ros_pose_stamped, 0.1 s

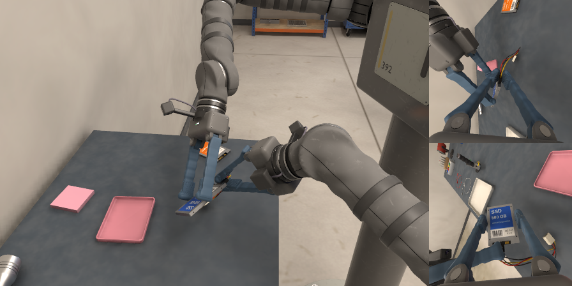R 568 55 133, 35 66 -67, 32 -76 -57, 68. L 502 42 141, 49 -62 -61, -49 39 -78, 6. Camera 657 616 627, -19 -81 -55, -97 24 -2
right_pose: {position: {x: 0.5683, y: 0.0552, z: 0.1330}, orientation: {x: -0.908, y: -0.089, z: -0.228, w: 0.338}}
right_gripper: {position: 0.0679}
left_pose: {position: {x: 0.5018, y: 0.0421, z: 0.1411}, orientation: {x: -0.353, y: 0.826, z: -0.425, w: 0.114}}
left_gripper: {position: 0.0055}

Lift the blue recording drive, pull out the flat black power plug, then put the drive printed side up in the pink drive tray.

right_pose: {position: {x: 0.5687, y: 0.0552, z: 0.1333}, orientation: {x: -0.908, y: -0.090, z: -0.230, w: 0.338}}
right_gripper: {position: 0.0585}
left_pose: {position: {x: 0.5019, y: 0.0426, z: 0.1413}, orientation: {x: -0.354, y: 0.825, z: -0.425, w: 0.114}}
left_gripper: {position: 0.0004}
